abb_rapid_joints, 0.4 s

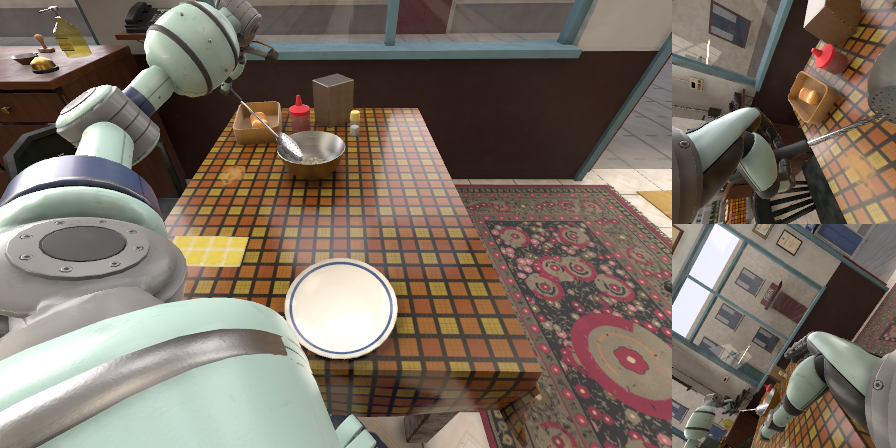R joints 11 17 2 116 -85 60 -140, 478 -96 980, -20 98 10, 98 20 5, 96, tips 15 -12 123, 21 106 124, 4 106 125, -13 107 122. L joints 62 78 -39 70 31 -92 18, 426 795 1001, -42 34 -84, -63 -77 1, 7, tips 18 -32 106, 18 -62 107, 6 -45 62, -10 -43 56. Torso joints 309. Camera 105 60 1258, 50 52 -69, 72 -70 -1
T_ROB_R: MoveAbsJ [11.1,16.8,1.7,116.5,-85.5,60.0,-140.3], vmax, fine, tool0;
T_ROB_R: g_MoveTo 96.0;
T_ROB_R: Set_thumb [14.9,-12.0,123.1];
T_ROB_R: Set_index [21.1,105.6,124.2];
T_ROB_R: Set_middle [3.9,106.3,125.3];
T_ROB_R: Set_ring [-12.6,106.7,121.6];
T_ROB_L: MoveAbsJ [62.4,78.0,-39.2,70.4,31.1,-91.9,18.1], vmax, fine, tool0;
T_ROB_L: g_MoveTo 7.1;
T_ROB_L: Set_thumb [17.8,-31.5,106.2];
T_ROB_L: Set_index [18.0,-62.5,107.4];
T_ROB_L: Set_middle [6.1,-44.8,62.2];
T_ROB_L: Set_ring [-10.1,-43.1,55.8];
Set_torso [308.9];

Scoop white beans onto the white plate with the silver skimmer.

T_ROB_L: MoveAbsJ [62.6,74.4,-42.3,70.8,24.1,-94.5,17.9], vmax, fine, tool0;
T_ROB_L: g_MoveTo 0.0;
T_ROB_L: Set_thumb [18.8,-41.4,101.8];
T_ROB_L: Set_index [19.4,-52.9,102.9];
T_ROB_L: Set_middle [6.1,-44.8,63.0];
